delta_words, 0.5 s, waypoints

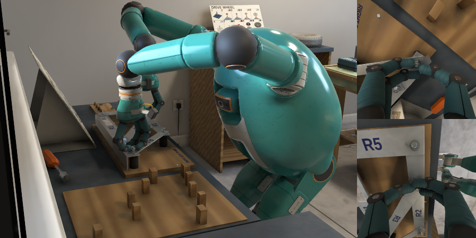R -107 447 1461, -1 100 0, 93 1 36, 1, tips 0 -11 129, 12 0 126, -12 12 132. L -121 447 1137, 0 100 1, -59 1 -81, 1, tips 0 12 130, 12 -11 131, -12 0 126. Base. Camera 504, 0 30 95, 100 -1 0

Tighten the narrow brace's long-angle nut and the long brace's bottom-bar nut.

R right 5 down 1 near 1 tipnear 1 cw 61 close 1t500510494i500500500m500488494 L right 4 down 1 away 3 cw 61 tipleft 1 close 1t500489494i500513494m500500500 B500500500
